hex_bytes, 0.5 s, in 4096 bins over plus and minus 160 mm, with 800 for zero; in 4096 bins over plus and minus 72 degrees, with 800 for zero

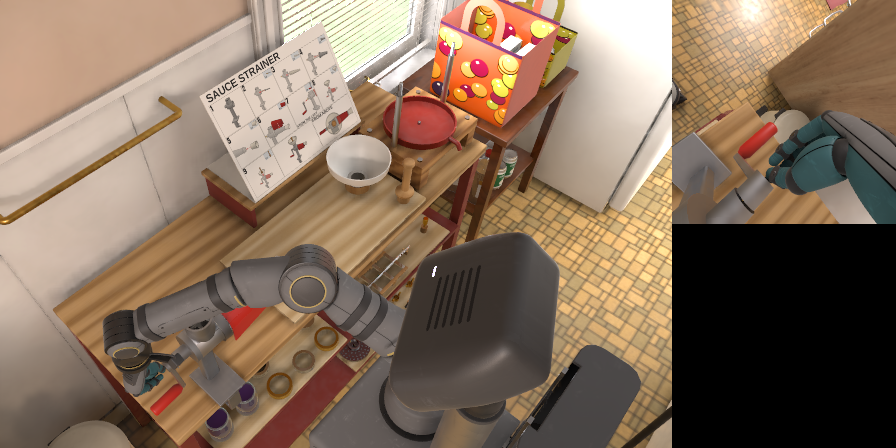R -337 1050 472, 25 80 54, -54 58 -61, 2, tips 13 32 104, 17 46 105, 3 47 105. Base. Camera 1220, 0 78 63, 100 -1 0

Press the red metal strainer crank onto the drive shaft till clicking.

8047EB80B800800800EE280D7EB802800800800800800800800800800
